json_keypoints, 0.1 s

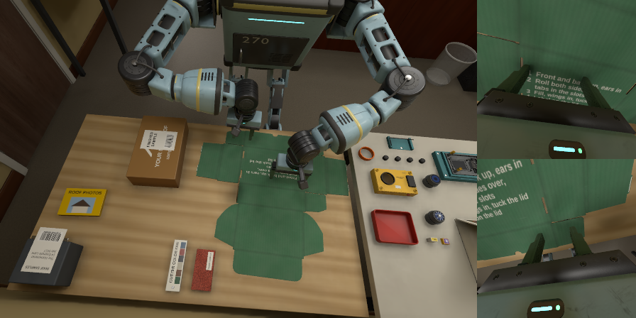R 387 -77 53, 1 1 -100, -8 -100 -1, 50. L 527 89 15, 1 0 -100, -8 -100 0, 100. Base. Camera 893 -111 805, -48 3 -88, -4 100 5
{"right": {"points": [385.7, -77.4, 173.1, 390.0, -41.8, 53.4, 384.5, -111.7, 52.9]}, "left": {"points": [526.6, 89.3, 135.0, 522.5, 29.5, 15.0, 532.0, 149.1, 15.0]}, "base": [0.0, 0.0, 0.000]}

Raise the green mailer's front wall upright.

{"right": {"points": [336.2, -64.4, 169.1, 339.4, -28.9, 49.3, 333.9, -98.8, 49.0]}, "left": {"points": [527.1, 73.1, 123.0, 522.6, 13.4, 3.0, 532.4, 133.0, 3.0]}}
